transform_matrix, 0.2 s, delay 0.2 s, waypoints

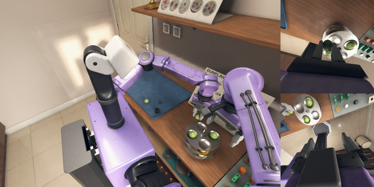R 369 -209 397, 0 0 -100, 0 -100 0, 94. L 481 -11 208, -11 -2 -99, 33 -94 -2, 30. Base. Camera 22 -379 863, 27 71 -66, 90 -43 -10
right matrix: 1.000 0.001 0.001 0.369 0.001 -1.000 0.000 -0.209 0.001 0.000 -1.000 0.397; gripper: 0.094
left matrix: 0.936 0.334 -0.107 0.481 0.334 -0.942 -0.019 -0.011 -0.107 -0.018 -0.994 0.208; gripper: 0.030
base: 0.000 0.000 0.000

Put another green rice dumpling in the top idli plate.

right matrix: 1.000 0.002 0.001 0.369 0.002 -1.000 0.001 -0.209 0.001 -0.001 -1.000 0.398
left matrix: 0.935 0.341 -0.095 0.484 0.339 -0.940 -0.034 -0.045 -0.101 0.000 -0.995 0.190; gripper: 0.028
